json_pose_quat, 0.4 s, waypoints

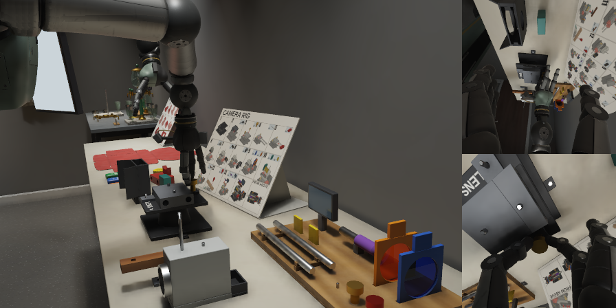R 478 122 95, 0 1 -100, 47 88 1, 17, tips 0 -18 143, 23 78 145, 0 17 146, -23 87 141. L 452 354 279, -1 -48 -88, 100 0 -1, 126, tips 0 76 145, 23 -74 147, 0 -74 147, -23 -74 147. Base. Camera 207 -990 406, 33 92 -21, 94 -35 -5
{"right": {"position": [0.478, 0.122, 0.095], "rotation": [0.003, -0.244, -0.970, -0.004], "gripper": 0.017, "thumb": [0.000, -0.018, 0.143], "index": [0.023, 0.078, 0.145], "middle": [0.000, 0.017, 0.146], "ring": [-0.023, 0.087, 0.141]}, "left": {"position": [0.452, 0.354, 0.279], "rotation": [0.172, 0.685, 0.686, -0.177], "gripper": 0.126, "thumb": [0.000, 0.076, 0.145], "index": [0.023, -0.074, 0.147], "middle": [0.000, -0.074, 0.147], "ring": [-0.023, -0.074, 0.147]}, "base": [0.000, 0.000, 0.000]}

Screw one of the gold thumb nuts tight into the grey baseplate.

{"right": {"position": [0.479, 0.122, 0.095], "rotation": [0.004, -0.249, -0.968, -0.003], "gripper": 0.020, "thumb": [0.000, -0.020, 0.143], "middle": [0.000, 0.019, 0.146], "ring": [-0.023, 0.086, 0.142]}, "left": {"rotation": [0.171, 0.685, 0.686, -0.176]}}
